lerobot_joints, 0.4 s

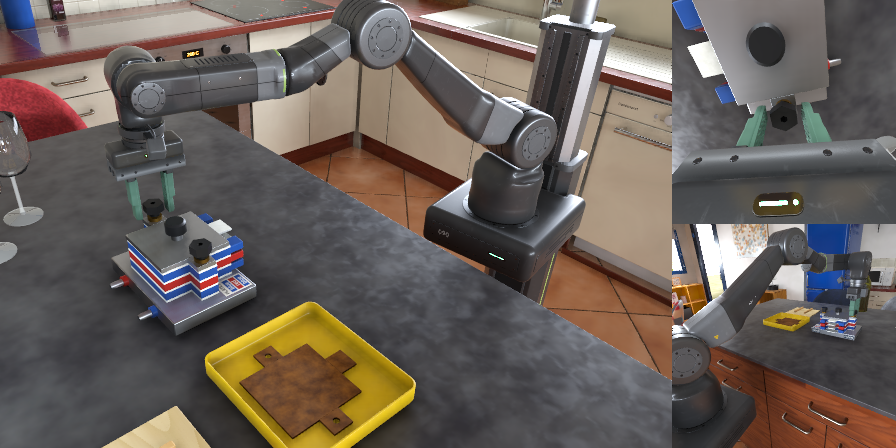R joints 22 64 26 0 90 -97, 707 -337 119, 0 0 -100, 96 -26 0, 43. Torso joints 529. Base. Camera 1164 431 628, -66 -54 -53, -65 76 4
{"j1.pos": 22.3, "j2.pos": 63.7, "j3.pos": 26.4, "j4.pos": -0.2, "j5.pos": 89.7, "j6.pos": -97.0, "grip.pos": 39, "t1.pos": 528.7, "forward.pos": 0.0, "left.pos": 0.0, "turn_left.pos": 0.0}

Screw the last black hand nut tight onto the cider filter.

{"j1.pos": 22.3, "j2.pos": 64.0, "j3.pos": 25.8, "j4.pos": -0.1, "j5.pos": 90.2, "j6.pos": -131.4, "grip.pos": 2, "t1.pos": 528.7, "forward.pos": -0.1, "left.pos": -0.1, "turn_left.pos": 0.0}
